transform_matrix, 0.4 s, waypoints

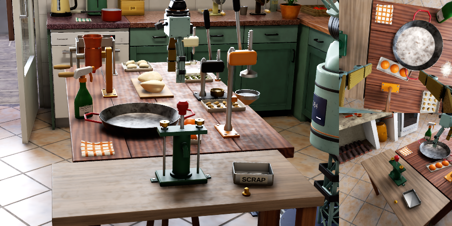R 757 5 1005, 0 0 -100, 0 -100 0, 165. Camera 1190 2127 1562, -18 -93 -31, -98 18 1
matrix: 1.000 -0.001 0.000 0.757 -0.001 -1.000 0.001 0.005 0.000 -0.001 -1.000 1.005; gripper: 0.165

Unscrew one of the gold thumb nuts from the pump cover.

matrix: 1.000 -0.019 0.002 0.754 -0.019 -1.000 -0.001 0.091 0.002 0.001 -1.000 1.026; gripper: 0.096
